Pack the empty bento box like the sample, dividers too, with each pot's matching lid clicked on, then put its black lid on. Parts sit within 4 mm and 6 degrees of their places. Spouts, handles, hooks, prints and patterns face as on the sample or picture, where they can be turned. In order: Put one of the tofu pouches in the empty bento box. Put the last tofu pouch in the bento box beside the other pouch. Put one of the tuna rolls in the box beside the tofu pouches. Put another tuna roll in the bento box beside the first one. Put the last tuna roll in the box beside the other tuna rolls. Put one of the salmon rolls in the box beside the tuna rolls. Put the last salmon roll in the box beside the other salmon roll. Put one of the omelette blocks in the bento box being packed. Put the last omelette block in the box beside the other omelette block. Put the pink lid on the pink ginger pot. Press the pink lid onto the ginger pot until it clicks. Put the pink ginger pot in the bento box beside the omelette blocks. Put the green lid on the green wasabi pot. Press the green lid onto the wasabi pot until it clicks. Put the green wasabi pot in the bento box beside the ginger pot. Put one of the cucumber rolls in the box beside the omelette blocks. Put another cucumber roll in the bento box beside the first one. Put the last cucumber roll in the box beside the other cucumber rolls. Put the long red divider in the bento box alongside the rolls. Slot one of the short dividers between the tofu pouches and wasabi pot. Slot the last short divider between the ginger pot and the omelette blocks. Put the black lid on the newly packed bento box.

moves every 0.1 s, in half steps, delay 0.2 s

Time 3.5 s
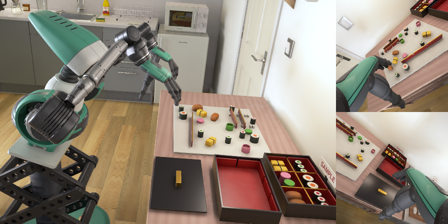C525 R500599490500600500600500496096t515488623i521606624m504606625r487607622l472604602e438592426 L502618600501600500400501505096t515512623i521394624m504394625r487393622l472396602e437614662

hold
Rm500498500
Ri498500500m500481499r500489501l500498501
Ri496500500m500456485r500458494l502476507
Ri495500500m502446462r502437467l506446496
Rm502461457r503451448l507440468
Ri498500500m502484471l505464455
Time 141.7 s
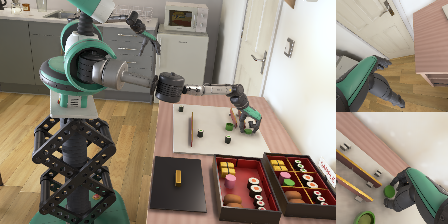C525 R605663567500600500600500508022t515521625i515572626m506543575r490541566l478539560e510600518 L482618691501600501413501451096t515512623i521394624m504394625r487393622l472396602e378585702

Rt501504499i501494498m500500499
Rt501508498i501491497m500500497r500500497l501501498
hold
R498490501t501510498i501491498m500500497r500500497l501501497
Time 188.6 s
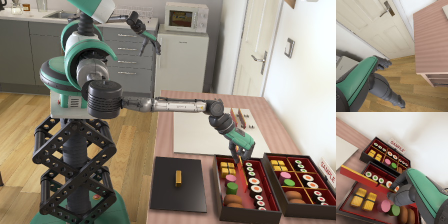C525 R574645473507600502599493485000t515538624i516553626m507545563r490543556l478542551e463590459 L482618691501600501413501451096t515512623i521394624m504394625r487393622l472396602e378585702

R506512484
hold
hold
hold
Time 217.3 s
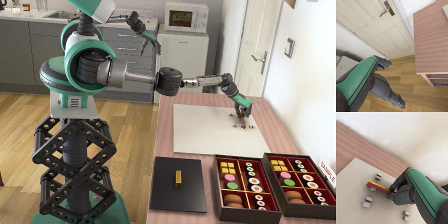C525 R603661600508599510599493490000t515537625i517551625m506544572r490540565l479539558e509604543 L482618691501600501413501451096t515512623i521394624m504394625r487393622l472396602e378585702

R494446478500508500500i500497498m500500497l500500498
R492440453500518500500i500497498m500500497r500500497l500500498e511468442
R488456426500526500500e508472426
R483480406500534500500i501497498m500500497r500501498l500501498
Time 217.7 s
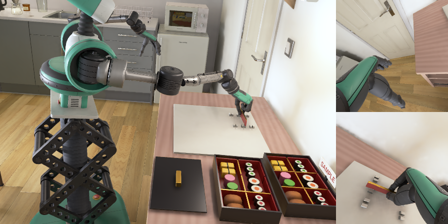C525 R602655598508599510599493488000t515537625i517551625m506544568r490540561l479540555e510601539 L482618691501600501413501451096t515512623i521394624m504394625r487393622l472396602e378585702

R482494398500538500500
R482498398501538502500
R480500399501538502500i500497498m500501498r500501499l500501499
R480498399499538503500e490494441
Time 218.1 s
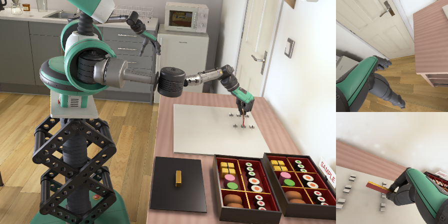C525 R599649581511599508594493466000t515537625i517551625m506544565r490541558l478541552e511598523 L482618691501600501413501451096t515512623i521394624m504394625r487393622l472396602e378585702

R481498396499540503500e488492446
R481498396500540500500t502510497i501497498r499501499e487494449
R482498398500538500500
R482500398499538503500
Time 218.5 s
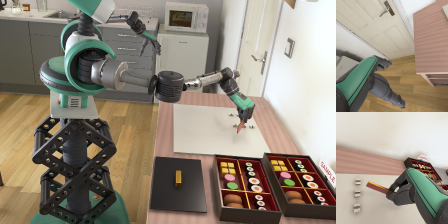C525 R595648560512599506581494441000t515537625i517551625m506545563r490541557l478542552e509597510 L482618691501600501413501451096t515512623i521394624m504394625r487393622l472396602e378585702

R482498398499538503500
R483498400498538501500
R483496400500538500500
R481496401500538500500e484492465
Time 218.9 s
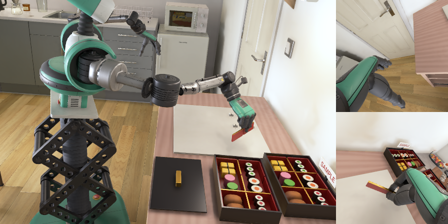C525 R592648538512599503562494421000t515537625i517551625m506545563r490542557l478542551e505597500 L482618691501600501413501451096t515512623i521394624m504394625r487393622l472396602e378585702

R480496399500538500500
R483496400498538501500
R483498400501538502500
R483498400501538502500
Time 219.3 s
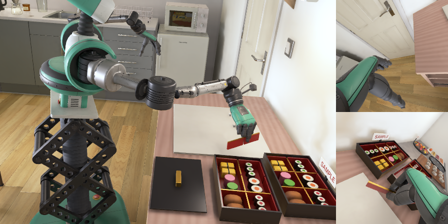C525 R588648517513599500538495407000t515537625i517551625m506545563r490542557l478542551e501596492 L482618691501600501413501451096t515512623i521394624m504394625r487393622l472396602e378585702

R482498398500538500500
R483498400498538501500
R483496406498536501500e493494490
R486496416500532500500e494492492
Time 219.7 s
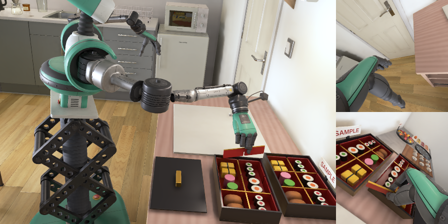C525 R585647495512599497511496401000t515537625i517551625m506545563r490542557l478542551e498596487 L482618691501600501413501451096t515512623i521394624m504394625r487393622l472396602e378585702

R489496437500524500500
R492498459498516501500
R496498482
R499500494
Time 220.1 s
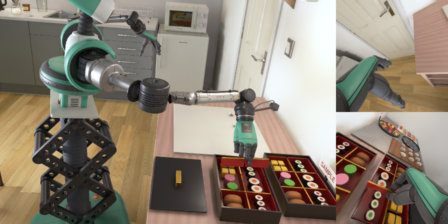C525 R582647478511599494488496401000t515537625i517551625m506545563r490542557l478542551e497595485 L482618691501600501413501451096t515512623i521394624m504394625r487393622l472396602e378584702

R500500500499500498500
hold
Rt503511496i500498498
hold
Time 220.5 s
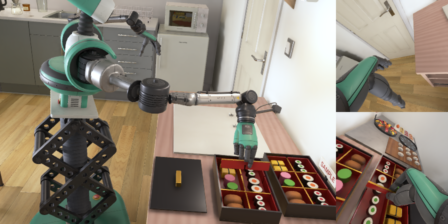C525 R581647475510599493484495401000t515537625i517551625m506545563r490542557l478542551e497595485 L482618691501600501413501451096t515512623i521394624m504394625r487393622l472396602e378584702

R497504499504500498500
R495508498507500497500
R492512497506502495500
R491512500506502495500
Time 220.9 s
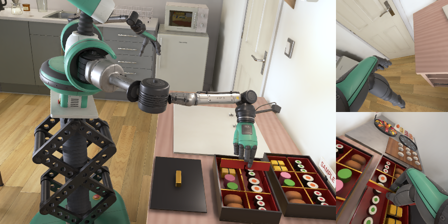C525 R581647475511599494484496401000t516537625i517551625m506545563r490542557l478542551e496595484 L482618691501600501413501451096t515512623i521394624m504394625r487393622l472396602e378584702

R494508501
R496504500503500501500
hold
R498502501
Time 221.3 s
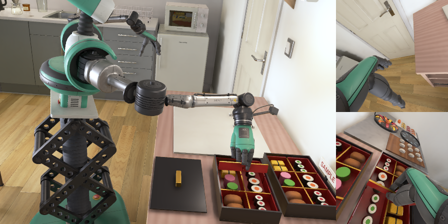C525 R580650475514599498483501401000t516537625i517551625m506545563r490542557l478542551e494596482 L482618691501600501413501451096t515512623i521394624m504394625r487393622l472396602e378584702

hold
hold
R499498498498494501500
R497500499498488501500
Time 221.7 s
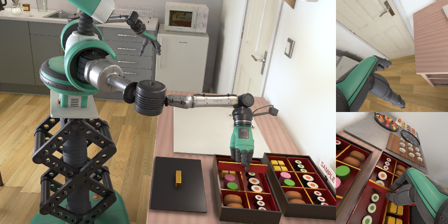C525 R579650475514599499483501401000t516537625i517551625m506545563r490542557l478542551e494596482 L482618691501600501413501451096t515512623i521394624m504394625r487393622l472396602e378584702

R497504499499490503500
R499506498499496503500
hold
R500502500
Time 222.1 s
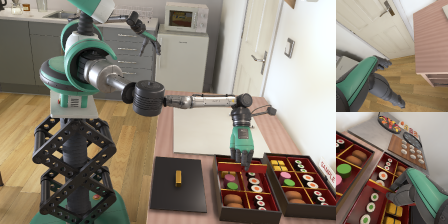C525 R579650475513599499489500401000t516537625i517551625m506545563r490542557l478542551e493596480 L482618691501600501413501451096t515512623i521394624m504394625r487393622l472396602e378584702

Rt501511497
hold
hold
R500500500499496498500
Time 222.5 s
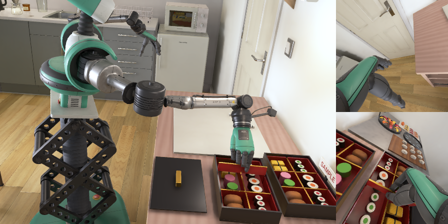C525 R579651475512599498489499401000t516537625i517551625m506545563r490542557l478542551e493596481 L482618691501600501413501451096t515512623i521394624m504394625r487393622l472396602e378584702

R500502500500494496500
R498504501501496497500
R501506502
R502506499501500502500
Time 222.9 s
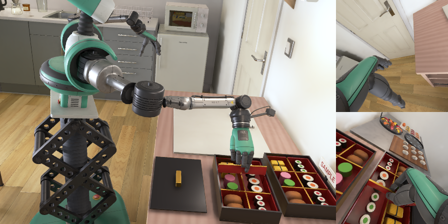C525 R579652475514599498492500400000t516537625i517551625m506545563r490542557l478542551e492596480 L482618691501600501413501451096t515512623i521394624m504394625r487393622l472396602e378584702

R501506497499500503500
R500506500500500504500
R501506502500500504500
R501508502
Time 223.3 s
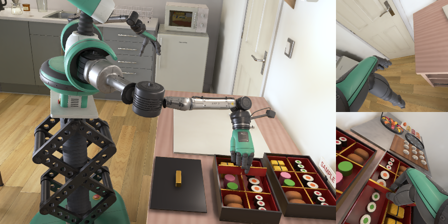C525 R580653475512599499492499400000t516537625i517551625m506545563r490542557l478542551e493597480 L482618691501600501413501451096t515512623i521394624m504394625r487393622l472396602e378584702

R500510500
R499508498
hold
hold
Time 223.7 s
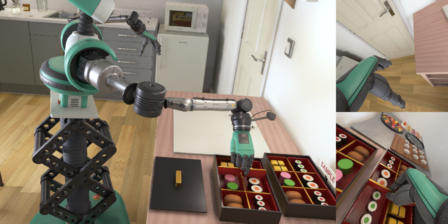C525 R580655475511599499492499400000t516537625i517551626m506545563r490542557l478542551e494597481 L482618691501600501413501451096t515512623i521394624m504394625r487393622l472396602e378584702

hold
R500506500
R500516500
R500522500
R500522500
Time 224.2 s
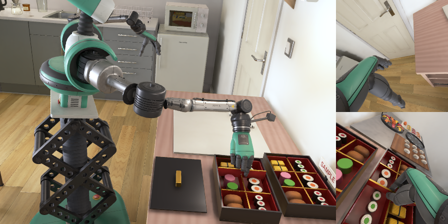C525 R580656475511599499492499400000t516537625i517552626m506545563r490542557l478542551e494598481 L482618691501600501413501451096t515512623i521394624m504394625r487393622l472396602e378584702

R500520500
R500516500
R500508500
hold
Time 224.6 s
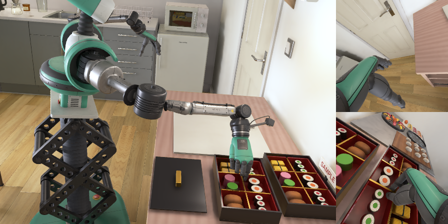C525 R580661475511599499492499400000t516537625i517552626m506545563r490542557l478542551e494599482 L482618691501600501413501451096t515512623i521394624m504394625r487393622l472396602e378584702

hold
Rt500505498i500499499
Rt500499500i500501500
hold
Rt500499500i499502501
Rt500499500i499504501
Rt500498500i499504501
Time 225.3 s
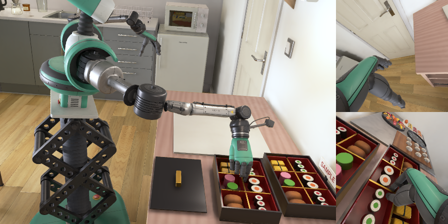C525 R580661475511599499492499400000t516535625i517551625m506545563r490542557l478542551e494600482 L482618691501600501413501451096t515512623i521394624m504394625r487393622l472396602e378584702

Rt500496499i499508500m500499504r500498502l501498502
Rt500498499i500505499m500498507r501497504l500499503
Rt500501500m500498505r500499506l501498504
Rt500503500i500501500m500498504l501499505
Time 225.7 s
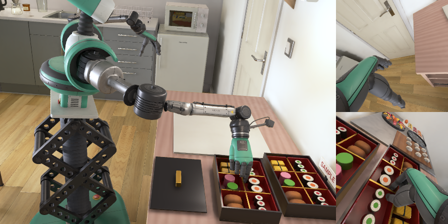C525 R580661475511599499492499400003t516533625i516556627m506545564r490541557l478541552e494600482 L482618691501600501413501451096t515512623i521394624m504394625r487393622l472396602e378584702

R500490500m500499503r500500502
R500476500t499501500m500500502r500500502l500500503
R493456499500494500500m500501502r500500502
R479440498501484502500r500500502
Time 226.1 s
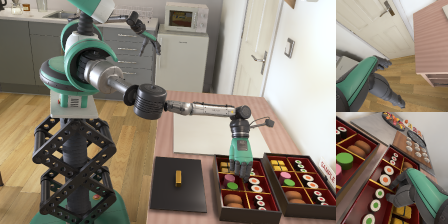C525 R580661475511599499492499400001t516534624i516559626m507542571r490540563l479539558e494599482 L482618691501600501413501451096t515512623i521394624m504394625r487393622l472396602e378584702

R468444497501474502500m500501502
R459464497501468502500r500500501
R457484498501464502500
R455496499500462504500
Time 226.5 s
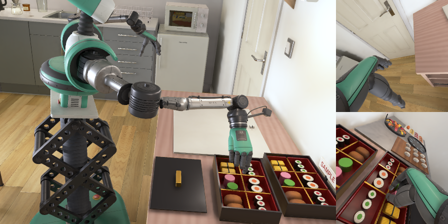C525 R576651475510599500503499400002t515534625i516559626m507543573r490540565l479539559e489596476 L482618691501600501413501451096t515512623i521394624m504394625r487393622l472396602e378584702

R454502497500462504500
R454504497499462503500
R454504497501462502500
R454504497501462502500
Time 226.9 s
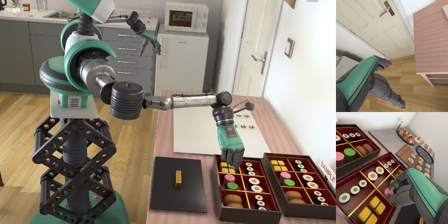C525 R567649474508600502529499404002t515534625i516559626m507543574r490540566l479539559e476593466 L482618691501600501413501451096t515512623i521394624m504394625r487393622l472396602e378584702

R454504497499464503500
R455504499499464503500e436492477
R453504499499462503500
R453502499501462502500
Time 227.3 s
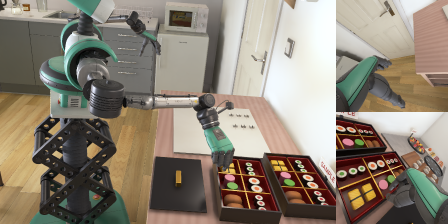C525 R557650474506600503554499416002t515534625i516559626m507543574r490540566l479539559e462589459 L482618691501600501413501451096t515512623i521394624m504394625r487393622l472396602e378584702

R453502498499462503500
R454504497499462503500
R456504496499462503500
R457504498499464503500
